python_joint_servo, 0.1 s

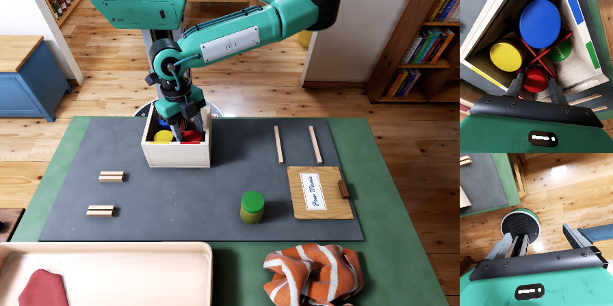R joints 122 65 -86 122 -60 110 -117, 405 -305 360, 0 0 -100, 0 -100 0, 110. L joints 93 42 -100 110 78 -86 -68, 575 201 92, 16 15 -98, -68 74 0, 53. Torso joints 537. Camera 1045 309 624, -61 0 -79, -2 100 1
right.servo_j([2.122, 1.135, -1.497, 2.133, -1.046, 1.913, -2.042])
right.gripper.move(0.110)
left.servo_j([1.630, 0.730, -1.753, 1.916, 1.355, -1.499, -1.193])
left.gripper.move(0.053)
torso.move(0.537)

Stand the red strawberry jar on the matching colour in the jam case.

left.servo_j([1.631, 0.729, -1.754, 1.915, 1.356, -1.500, -1.194])
left.gripper.move(0.063)
